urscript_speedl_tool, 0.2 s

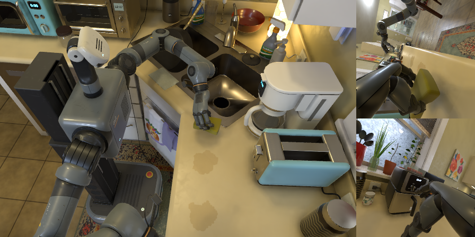R 51 701 74, 58 81 -12, 57 -50 -65, 96, tips 17 -13 122, 29 106 123, 6 107 125, -18 107 121. L 127 839 623, 48 84 -28, 34 11 93, 48, tips 16 -11 124, 26 -77 125, 6 -75 125, -14 -67 121. Camera 1824, 0 79 61, 100 0 0

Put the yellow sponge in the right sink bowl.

speedl(in_tool([0.000, 0.000, 0.000, 0.00, 0.00, 0.00]), a=5) # right
rq_move(0) # right
set_thumb([0.000, 0.000, 0.000]) # right
set_index([0.000, 0.000, 0.000]) # right
set_middle([0.000, 0.000, 0.000]) # right
set_ring([0.000, 0.000, 0.000]) # right
speedl(in_tool([-0.032, 0.213, -0.024, -0.21, -0.04, -0.33]), a=5) # left
rq_move(167) # left
set_thumb([0.000, 0.000, 0.000]) # left
set_index([0.000, 0.000, 0.000]) # left
set_middle([0.000, 0.000, 0.000]) # left
set_ring([0.000, 0.000, 0.000]) # left
